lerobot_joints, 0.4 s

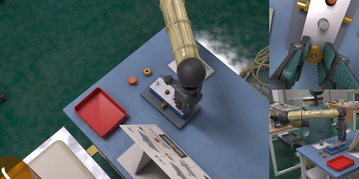R joints 111 22 85 101 -70 -90 -34, 667 79 86, 0 0 -100, -92 -38 0, 24. Torso joints 433. Camera 999 560 1360, -13 -43 -89, -93 38 -4
{"j1.pos": 111.2, "j2.pos": 22.1, "j3.pos": 85.4, "j4.pos": 101.0, "j5.pos": -70.2, "j6.pos": -89.7, "j7.pos": -34.5, "grip.pos": 22, "t1.pos": 433.1}

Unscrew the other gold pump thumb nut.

{"j1.pos": 107.1, "j2.pos": 22.2, "j3.pos": 90.1, "j4.pos": 101.0, "j5.pos": -73.0, "j6.pos": -93.3, "j7.pos": -81.9, "grip.pos": 15, "t1.pos": 433.9}
